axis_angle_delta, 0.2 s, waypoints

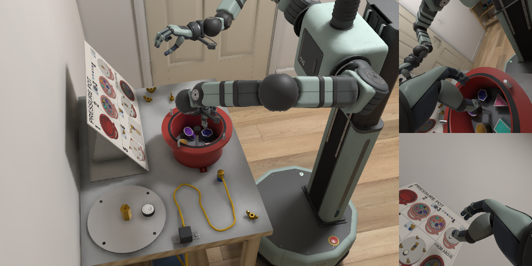R 551 -251 257, 77 29 -57, 58 4 81, 35, tips 13 15 105, 20 63 105, 5 63 106, -8 34 55. L 447 14 152, -10 -6 -99, 55 83 -11, 47, tips 13 -9 104, 20 -69 106, 5 -69 105, -8 -34 56. Base. Camera 677 952 1101, -14 -67 -73, -98 21 0

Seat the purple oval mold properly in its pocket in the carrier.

right position: 0.0 0.0 0.0; gripper: 3.6; thumb: 0.0 0.0 0.0; index: 0.0 0.0 0.0; ring: 0.0 0.0 0.0
left position: 0.5 -0.8 -0.2; rotation: 0.05 -0.07 1.00 15.6; gripper: 4.8; thumb: 0.0 0.0 0.0; index: 0.0 0.0 0.0; middle: 0.0 -0.1 0.0; ring: 0.0 0.0 0.0
base: 0.0 0.0 0.0
